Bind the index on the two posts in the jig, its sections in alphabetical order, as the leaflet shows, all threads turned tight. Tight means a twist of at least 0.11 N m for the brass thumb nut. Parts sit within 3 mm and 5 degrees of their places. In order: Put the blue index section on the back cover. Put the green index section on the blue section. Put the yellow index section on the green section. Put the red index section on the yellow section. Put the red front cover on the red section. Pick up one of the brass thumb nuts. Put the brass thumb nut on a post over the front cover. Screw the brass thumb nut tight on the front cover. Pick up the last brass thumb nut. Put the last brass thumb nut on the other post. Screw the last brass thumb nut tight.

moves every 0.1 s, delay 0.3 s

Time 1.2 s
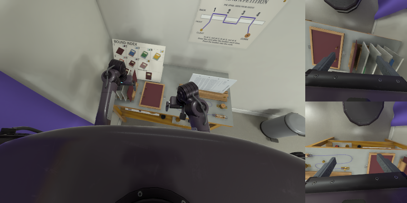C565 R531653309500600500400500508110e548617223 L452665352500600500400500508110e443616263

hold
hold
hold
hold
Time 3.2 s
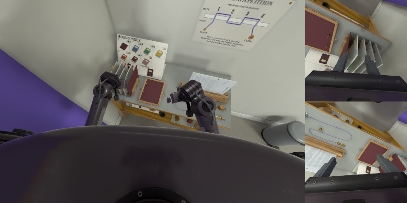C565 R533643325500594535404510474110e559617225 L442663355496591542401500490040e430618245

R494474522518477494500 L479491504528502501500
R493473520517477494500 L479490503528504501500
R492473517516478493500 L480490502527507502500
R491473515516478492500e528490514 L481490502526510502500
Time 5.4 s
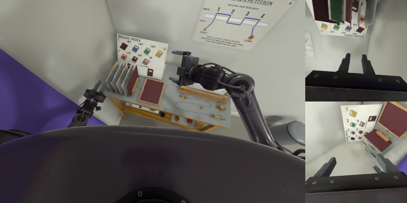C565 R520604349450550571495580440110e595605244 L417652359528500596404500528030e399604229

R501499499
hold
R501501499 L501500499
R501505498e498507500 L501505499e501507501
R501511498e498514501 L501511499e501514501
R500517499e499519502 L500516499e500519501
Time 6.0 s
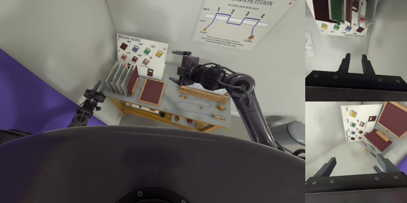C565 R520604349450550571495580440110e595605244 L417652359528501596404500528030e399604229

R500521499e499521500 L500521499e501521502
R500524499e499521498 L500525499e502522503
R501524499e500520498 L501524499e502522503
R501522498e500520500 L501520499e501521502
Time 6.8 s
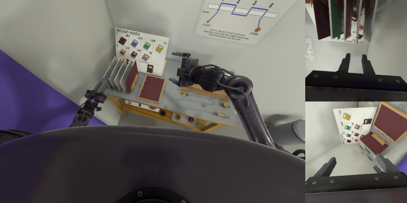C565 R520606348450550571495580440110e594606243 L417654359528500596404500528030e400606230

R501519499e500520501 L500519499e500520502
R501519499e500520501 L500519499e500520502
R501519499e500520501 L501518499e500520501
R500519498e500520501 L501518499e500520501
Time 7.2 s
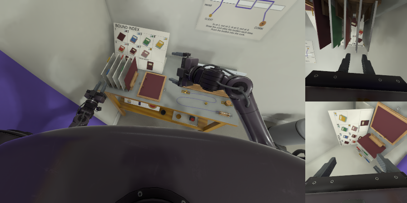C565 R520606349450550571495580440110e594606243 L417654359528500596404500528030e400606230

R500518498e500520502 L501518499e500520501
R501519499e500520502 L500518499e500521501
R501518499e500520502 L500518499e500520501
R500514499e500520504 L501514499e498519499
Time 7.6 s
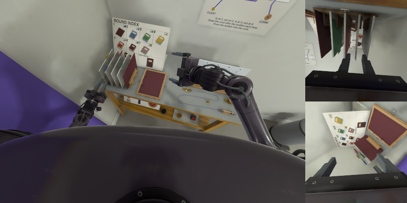C565 R520606348450550571495580440110e594606243 L417654359528500596404500528030e400606230

R500508499e500514505 L501508499e498513499
Re500506503
hold
hold
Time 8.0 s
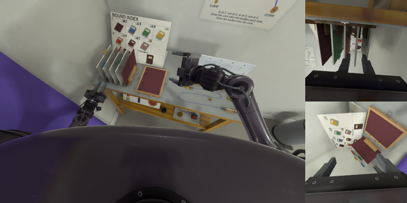C565 R520604348450550571495580440110e595605244 L417652359528500596404500528030e399605229

hold
hold
L502499505
L504499512501500500500
L506499520
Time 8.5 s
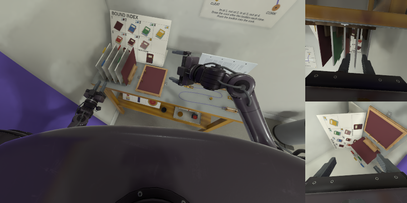C565 R520604349450550571495580440110e595605245 L417652359528500596404500528030e399604229

L507499525
L507498526500499500500
L507499523
L507499518
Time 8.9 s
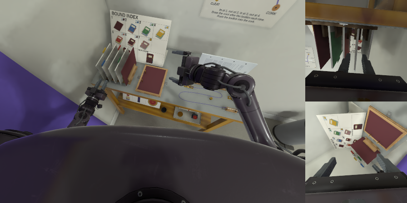C565 R520604349450550571495580440110e595605245 L419652366528499596404500528030e401607236

L504498512
L502499506
hold
hold
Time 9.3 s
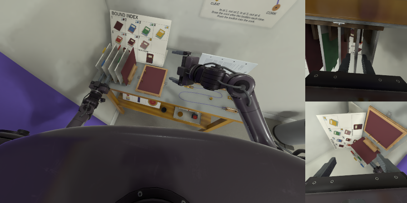C565 R520604348450550571495580440110e595605244 L421651375527499596404500527030e404609243

L500499499500500500470
hold
hold
hold
hold
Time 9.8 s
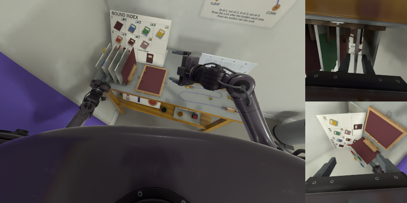C565 R520604348450550571495580440110e595605244 L422652377527500596404500527030e404609244

hold
hold
hold
hold
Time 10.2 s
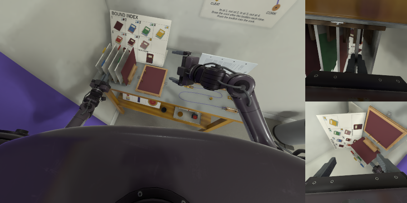C565 R520604348450550571495580440110e595605244 L422652377527500596404500527005e404609244

hold
L501491499
L501482499
L500471499
L500464498
L500455499
L500451499
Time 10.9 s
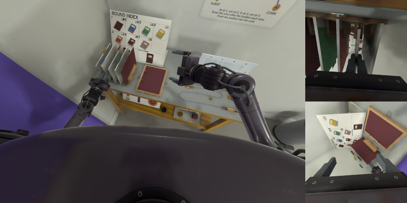C565 R520604348450550571495580440110e595605244 L422645376527501596404500527005e401607241

L501449499
L501450499e485487496
L501455499
L501461499
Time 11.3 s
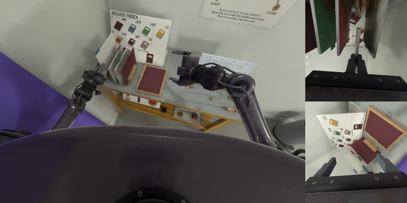C565 R520604348450550571495580440110e595605244 L422625376527501596404500527005e395603236

L500471499
L500480499
L501489499
L501496499502500500500
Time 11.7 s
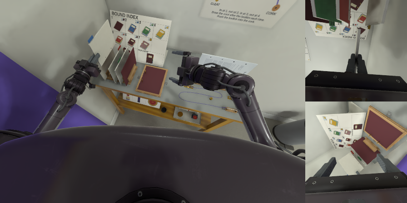C565 R520604348450550571495580440110e595605244 L422609376527501596404500527005e390598235

hold
L500499499
hold
hold
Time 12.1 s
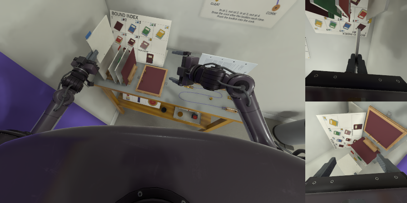C565 R520604348450550571495580440110e595605244 L422607376527499596404500527005e390598235

hold
L500498498
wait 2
L501498499
hold
L504499498501500502500
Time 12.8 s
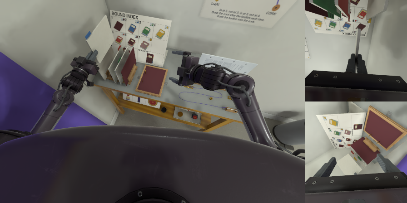C565 R520604348450550571495580440110e595605244 L421606376527499596404500527005e390598235

L510500496502500506500
L519500493504500511500
L528500490505500516500
L534501488506500521500
L539502486508501524500
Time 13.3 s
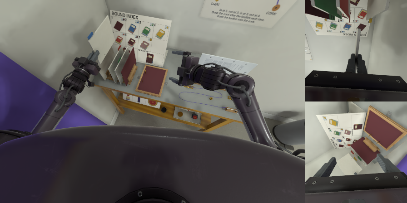C565 R520604348450550571495580440110e595605244 L426607375527499596404490527005e390598234

L541504486508501525500
L541506486508500526500
L541509486508500526500
L542513486508500526500
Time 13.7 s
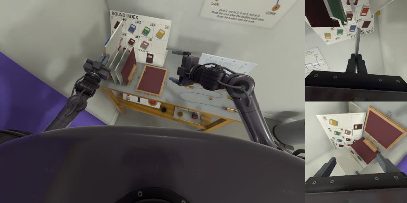C565 R520604348450550571495580440110e595605244 L442608370528500596414455525005e392600234

L542518486508501526500
L541524486508501526500
L539529487508500525500
L538532488508500524500
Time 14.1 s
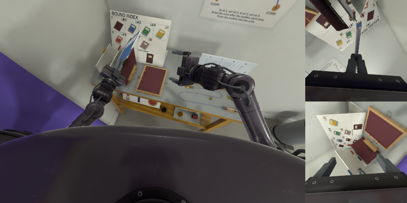C565 R520604348450550571495580440110e594605244 L460615364528500596439423518005e398604235

L536535489507500523500
L534537490506500522500
L531539490505500519500
L526540491505500516500
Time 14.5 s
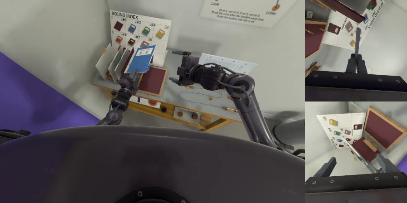C565 R520604348450550571495580440110e594605244 L476629359528499596471404508005e408611238

L519540493504501513500
L511538496502501508500
L505531498501500503500
L502523498
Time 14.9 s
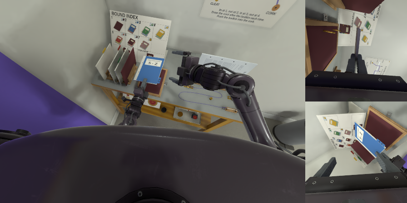C565 R520604348450550571495580440110e594605244 L488647356528500596497400501005e419615241

L500513498
L499505499
hold
hold
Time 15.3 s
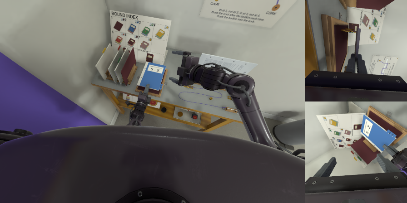C565 R520604348450550571495580440110e594605244 L490658355528500596500400500005e425617242

L499499499501500501500
hold
hold
hold
L499500500
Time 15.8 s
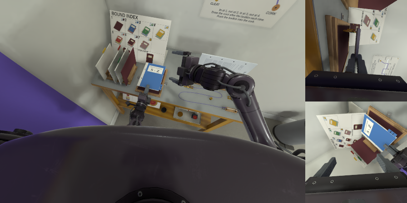C565 R520604348450550571495580440110e594605244 L490658355528500596501400500005e425617243

L499503500499500500500
L499506500498500500500
L499507499498500500500
L500507499498500501500
L500506499498499501500
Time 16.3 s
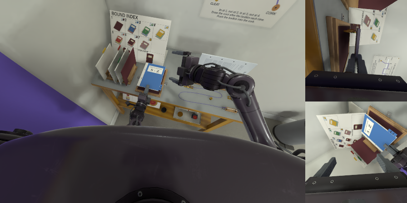C565 R520604348450550571495580440110e594605244 L489660356528502596501400502005e425617243

L500506499498499500500
L499504499499500500500
hold
hold
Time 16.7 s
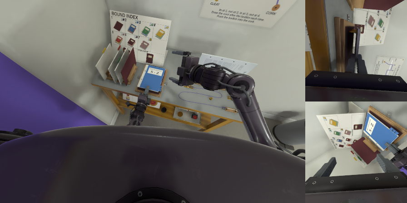C565 R520604348450550571495580440110e594605244 L490663356528506596502400505005e426617243

hold
hold
hold
hold
hold
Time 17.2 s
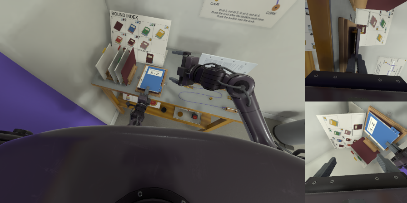C565 R520604348450550571495580440110e594605244 L489664355528507596502400506005e426617243

L499499500500500500510
L499499500500500500505
hold
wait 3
L498499496
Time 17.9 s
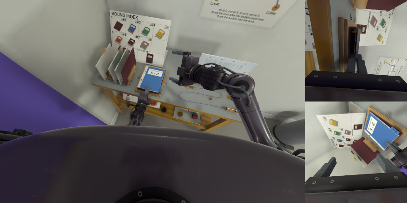C565 R520604348450550571495580440110e594605244 L489664356528507596502400507011e426617243

L497499491
L496499485
L495499482
L494498480
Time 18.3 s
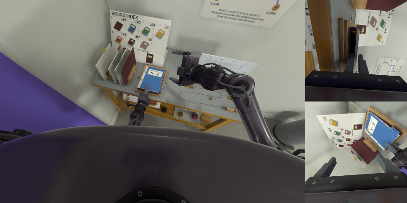C565 R520604348450550571495580440110e594605244 L489664354528507596502400507011e425617242

L494497478
L494497479
L495498484
L497498490
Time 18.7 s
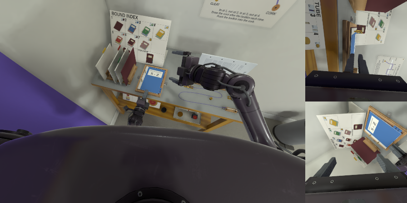C565 R520604348450550571495580440110e594605244 L487664347528507596502400507010e422616238

hold
hold
hold
hold
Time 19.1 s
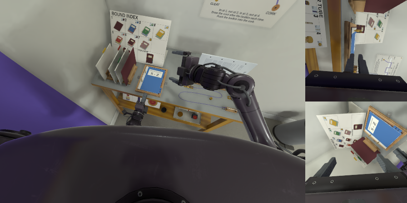C565 R520604349450550571495580440110e594605244 L485663341528507596502400507010e419614233

L494499500499500495520
L487497502497500489500
L479495504496499483500
L474494505495499478500
L469493505493499472500
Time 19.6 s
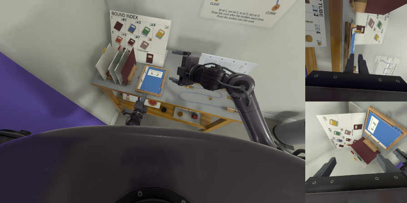C565 R520604349450550571495580440110e594605244 L483663342528507596497400508010e418614233

L465492506492499469500
L463491507493499468500
L463491508493499467500
L463491508492499467500
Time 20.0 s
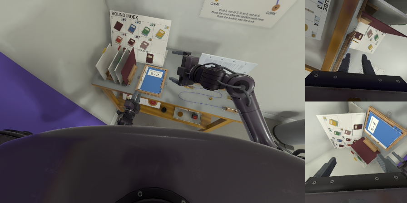C565 R520604349450550571495580440110e594605244 L470660345529505596456412518030e411611229

L463491507492499468500
L463491507492499468500
L465492507492499468500e493496497
L468493506493499472500e494497498
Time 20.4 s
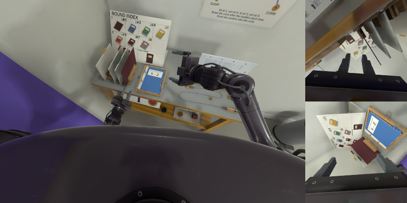C565 R520604349450550571495580440110e594605244 L453656349529502596419447526030e407608226

L473494505494499476500e497498498
L480495503496499482500
L487496502497499488500
L493498501
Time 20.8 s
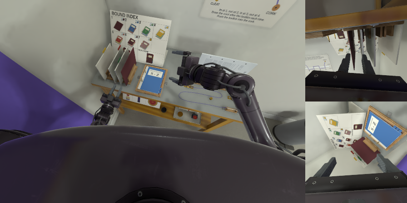C565 R520604349450550571495580440110e595605244 L439653352528500596405488528030e405606224

hold
L500499499
hold
hold
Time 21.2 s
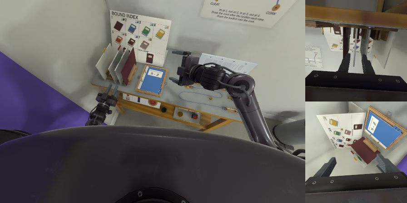C565 R520604349450550571495580440110e594605245 L435652353528500596404500528030e405606224

hold
L501500499500500499500
L502500499
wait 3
L502499505
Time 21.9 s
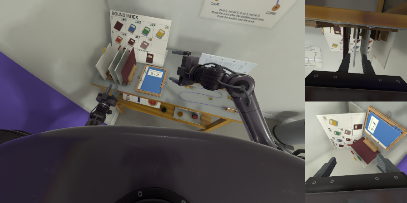C565 R520604349450550571495580440110e595605244 L436652353528500596404500528030e405606224

L505498513
L507498521
L508498525
L509498527
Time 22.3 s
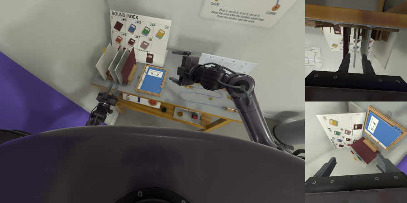C565 R520604349450550571495580440110e595605245 L437652356528500596404500528030e406607226

L508498525
L506499519
L504499513
L502499506
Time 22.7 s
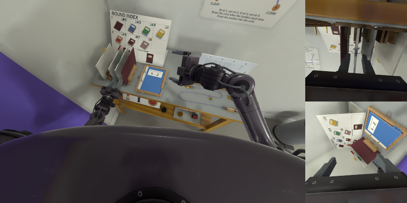C565 R520604348450550571495580440110e594605244 L441651367528500596404500528030e409611235

L501499501
hold
L500499499500500500470
hold
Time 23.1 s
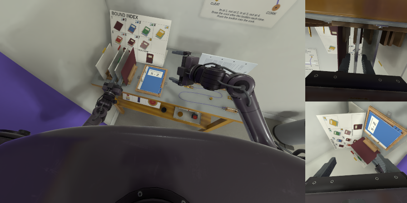C565 R520604348450550571495580440110e594605244 L442651371528500596404500528030e410612238

hold
hold
hold
hold
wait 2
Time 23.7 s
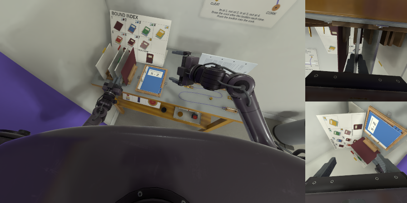C565 R520604348450550571495580440110e594605244 L442651371528500596404500528006e410612238

L500491499
L500482499
L500471499
L500464499502500500500
L500456499
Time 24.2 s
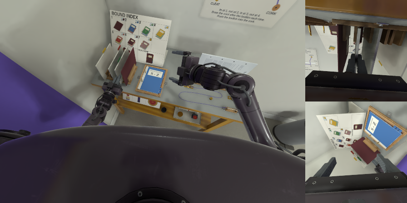C565 R520604348450550571495580440110e595605244 L442648371527501596404500527005e409611237

L500451499
L501448499
L500449499
L500455499e486492501
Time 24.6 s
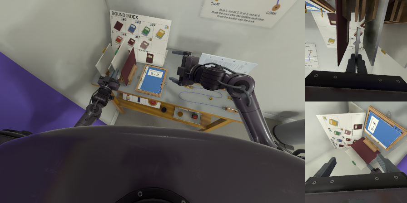C565 R520604348450550571495580440110e595605244 L442630371527500596404500527005e404608233

L501462499
L500471500
L500480499
L500489499
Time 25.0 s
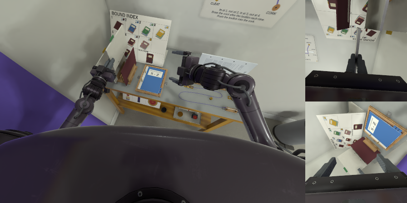C565 R520604348450550571495580440110e595605244 L442613371527500596404500527005e399605232

hold
L501498499
hold
hold
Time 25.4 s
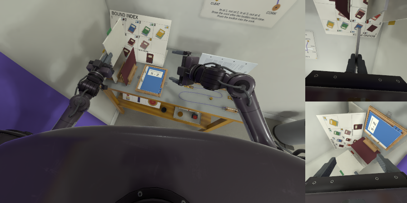C565 R520604348450550571495580440110e595605244 L442606371527500596404500527005e397603232

hold
L503500498502500504500
L507500496503500509500
L511500495505500514500
L515501493506500518500
L517502492507500522500
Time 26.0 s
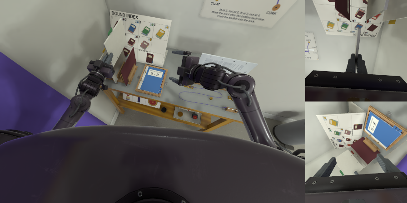C565 R520604348450550571495580440110e595605244 L443606370527500596404493527005e397603232

L519503492507500525500
L521505492508500526500
L522507491508500526500
L524511491508500526500
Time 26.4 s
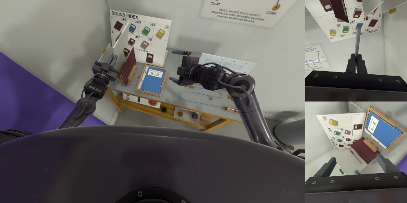C565 R520604348450550571495580440110e595605244 L450608368528500596412460525005e396603233

L526516491508500526500
L529522490508500526500
L531527489508500525500
L533531489507500525500
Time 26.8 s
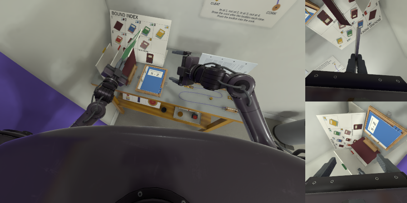C565 R520604348450550571495580440110e595605244 L461613364528500596435426518005e399605235

L533535489507500524500
L533537489507501522500
L532538490506500521500
L528539491505500518500
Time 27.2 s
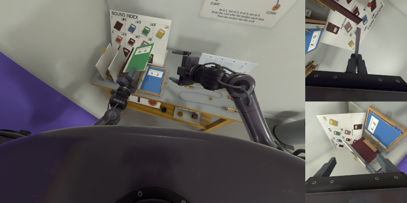C565 R520604348450550571495580440110e594605244 L475627360528500596468406509005e407610237

L523540492504500515500
L515539495503500510500
L509536497502500505500
L503527498
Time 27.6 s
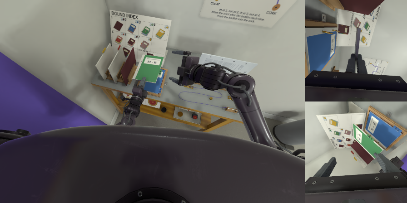C565 R520604348450550571495580440110e594605244 L487645356528500596495400501005e418615240

L500518498
L499509499500500500500
hold
hold
